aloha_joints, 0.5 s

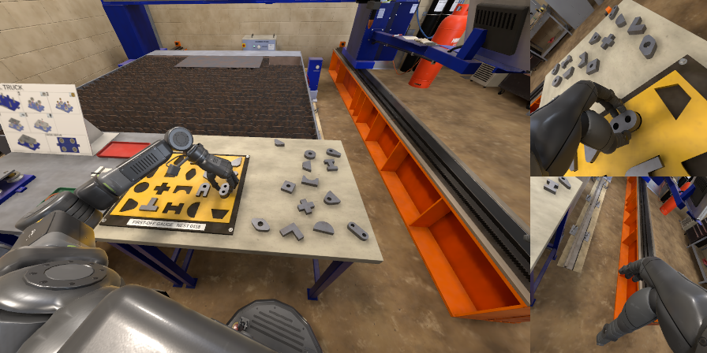R joints 45 114 -37 132 90 -52 33, 332 -400 1062, 0 0 -100, 100 0 0, 96, tips 15 -12 123, 21 106 124, 4 106 125, -13 107 122, -28 104 102. L joints 33 63 -28 100 98 -77 -54, 413 311 897, -1 0 -100, -27 96 0, 27, tips 15 -25 124, 24 -67 126, 6 -67 125, -10 -42 56, -22 -42 51. Torso joints 300. Base. Head 20 45. Camera 84 28 1391, 64 24 -73, 34 -94 -1
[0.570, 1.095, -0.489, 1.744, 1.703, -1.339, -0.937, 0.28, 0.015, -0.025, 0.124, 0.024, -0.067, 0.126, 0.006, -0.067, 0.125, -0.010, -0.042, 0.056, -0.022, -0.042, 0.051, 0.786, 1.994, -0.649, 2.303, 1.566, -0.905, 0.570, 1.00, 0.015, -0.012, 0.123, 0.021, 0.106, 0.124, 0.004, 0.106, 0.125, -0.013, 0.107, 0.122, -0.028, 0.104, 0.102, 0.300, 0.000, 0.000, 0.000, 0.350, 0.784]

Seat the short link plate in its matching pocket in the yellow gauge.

[0.561, 1.091, -0.491, 1.743, 1.694, -1.326, -0.934, 0.13, 0.017, -0.041, 0.121, 0.023, -0.058, 0.124, 0.006, -0.060, 0.122, -0.010, -0.042, 0.056, -0.022, -0.042, 0.051, 0.786, 1.994, -0.650, 2.303, 1.566, -0.905, 0.570, 1.00, 0.015, -0.012, 0.123, 0.021, 0.106, 0.124, 0.004, 0.106, 0.125, -0.013, 0.107, 0.122, -0.028, 0.104, 0.102, 0.300, 0.000, 0.000, 0.000, 0.350, 0.784]
